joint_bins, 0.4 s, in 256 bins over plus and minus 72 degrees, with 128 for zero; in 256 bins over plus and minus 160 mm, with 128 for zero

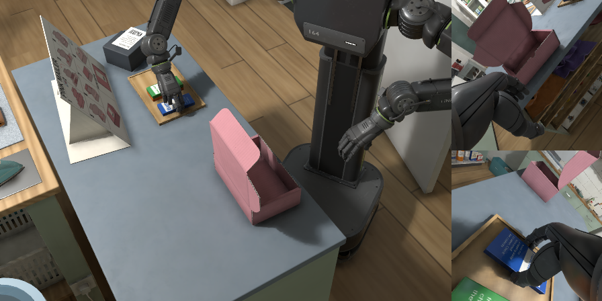R joints 49 92 -79 99 128 -42 -77, 386 -423 882, 0 0 -100, 54 84 0, 47, tips 13 9 104, 20 69 106, 5 69 105, -8 34 54, -18 33 49. L joints 64 76 -75 136 68 -52 18, 399 190 983, 0 0 -100, -71 71 0, 55, tips 13 -5 105, 18 -73 105, 3 -73 105, -11 -74 102, -23 -75 92. Torso joints 756. Base. Camera 1390 418 2089, -56 -36 -75, -50 86 -5

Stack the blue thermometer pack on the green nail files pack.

131 135 132 131 129 120 129 100 128 129 127 128 125 127 128 126 127 128 128 126 129 128 127 128 128 128 128 128 128 128 174 128 128 128 128 128 128 128 128 128 128 128 128 128 128 128 128 128 128 128
